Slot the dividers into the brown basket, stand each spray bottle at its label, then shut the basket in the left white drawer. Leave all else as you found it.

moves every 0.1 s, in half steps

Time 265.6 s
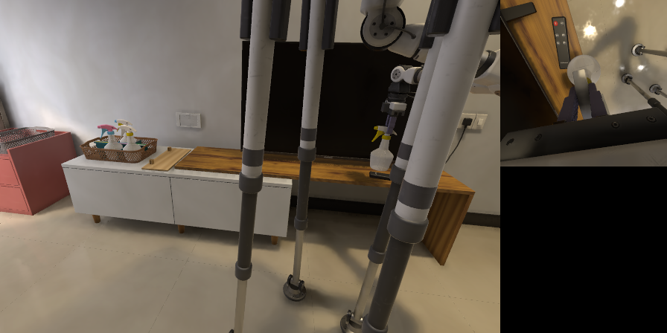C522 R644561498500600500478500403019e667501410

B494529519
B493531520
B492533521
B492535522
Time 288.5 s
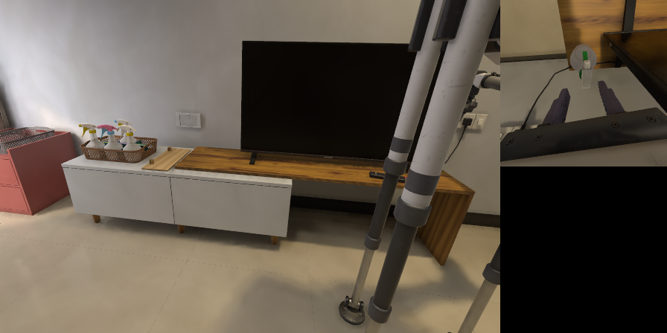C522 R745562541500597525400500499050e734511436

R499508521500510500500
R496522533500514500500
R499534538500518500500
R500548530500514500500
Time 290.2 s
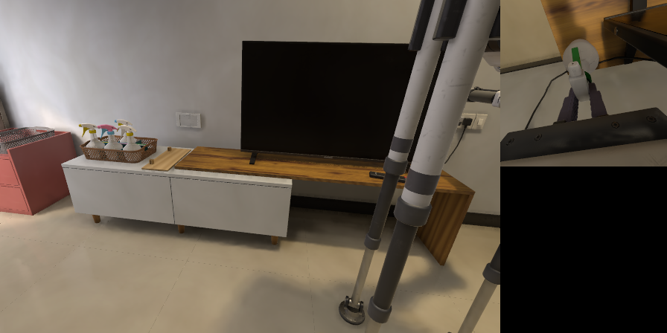C522 R745579549503597524401500514019e729516445

hold
R503492499
R503484497
R505474487
R504468472
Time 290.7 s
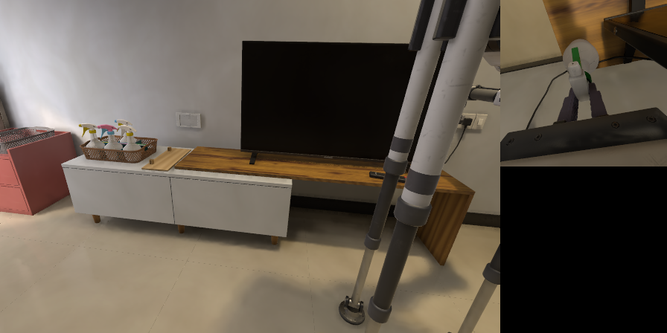C522 R745576548503597524401500514019e730515444

R500468449
R494474430e513506426
R489480415e509508414
R486482407
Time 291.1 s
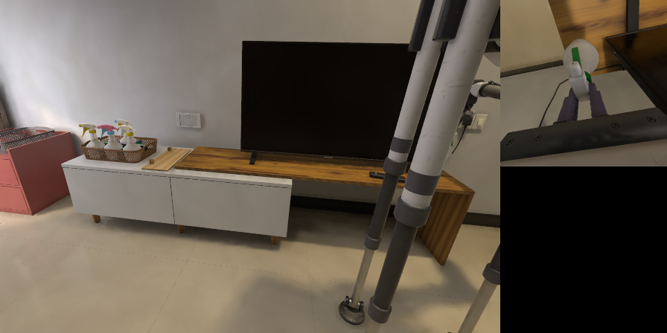C522 R745571537504597525401500514019e732516430

R482482406
R474484409
R457486416e485512420
R440488426e484510430
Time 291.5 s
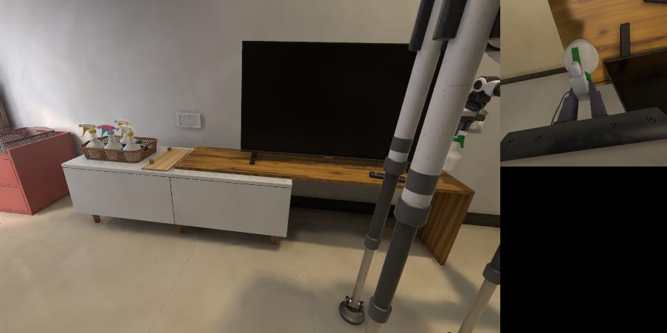C522 R739566516504597525401500514019e730520411

R421488438
R407488446
R409488453
R421490460
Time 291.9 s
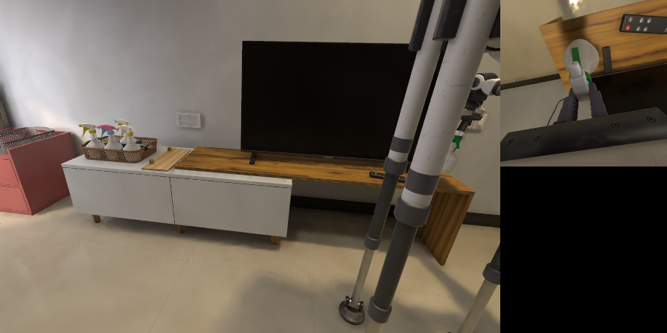C522 R724564505504597525401500514019e725523400

R440494471
R461496483
R481498493
hold
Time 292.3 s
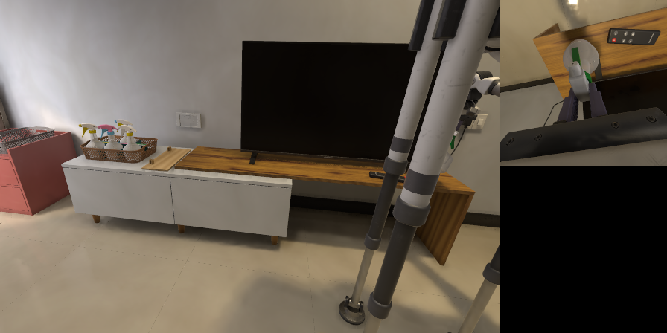C522 R713562500503597525401500514019e723525397

R498500499
hold
hold
B500501500
B499502500
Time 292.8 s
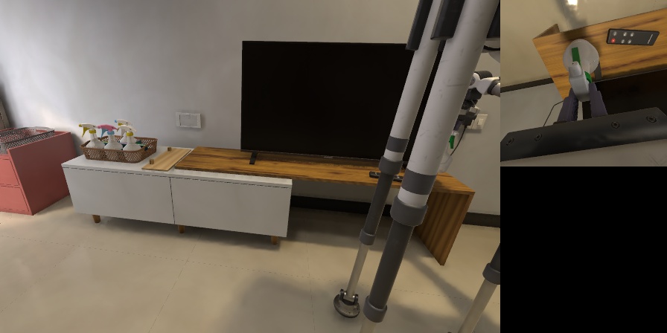C522 R712562500503597525401500514019e723525397

B499504500
B499506501
B498508501
B497510501
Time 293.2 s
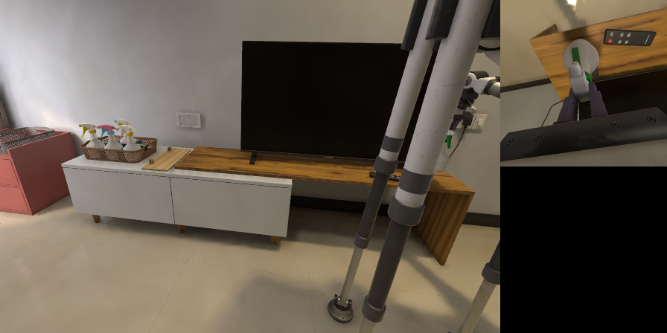C522 R709562500503597525401500514019e721525398

B497512501
B497513502
B497514502
B496516502
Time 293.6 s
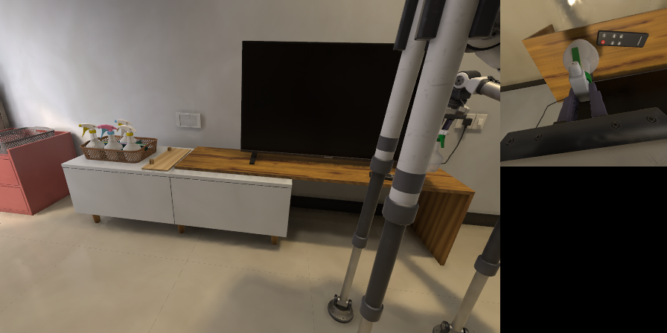C522 R703562502503597525401500513019e715525399

B496518501
B495520502
B495522502
B494523503
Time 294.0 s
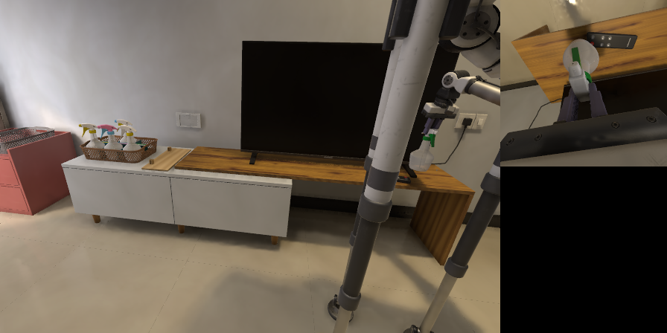C522 R693562504503597525401500513019e706525402

B494525502
B494526503
B494527503
B493529503
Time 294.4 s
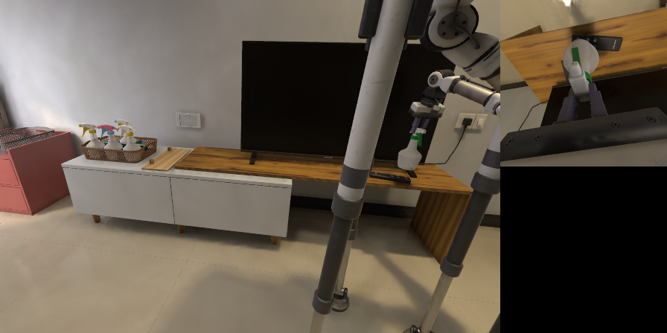C522 R681562507503597525401500512019e695525405

B493531503
B492532503
B492533504
B492534504
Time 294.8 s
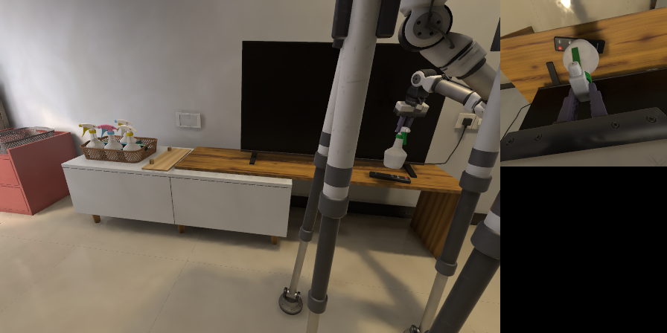C522 R668562510502597525401500511019e681525408

B491535504
B491537503
B491538503
B491539504
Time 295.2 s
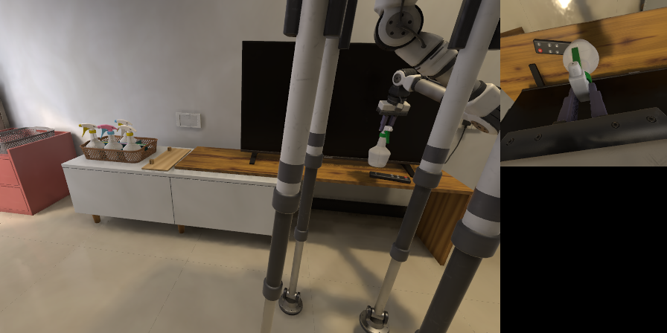C522 R648562514502597525400500510019e665525412

B490540505
B490541505
B490542504
B490543504
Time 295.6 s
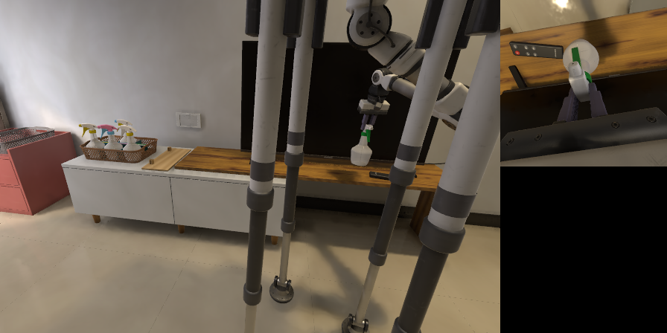C522 R631562518502597525400500508019e647525416

B489544504
B489544505
B489545505
B489545505
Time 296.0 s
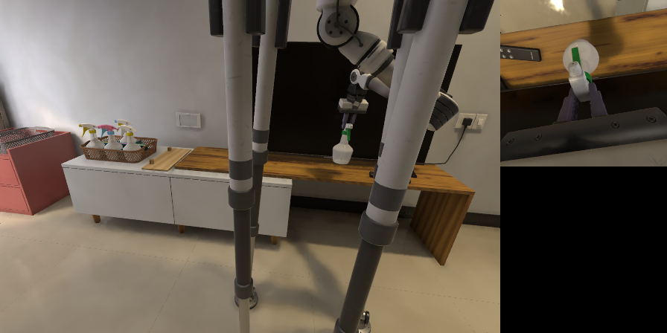C522 R608562522501597525400500507019e628525420

B489546505
B489547505
B489547505
B488547505
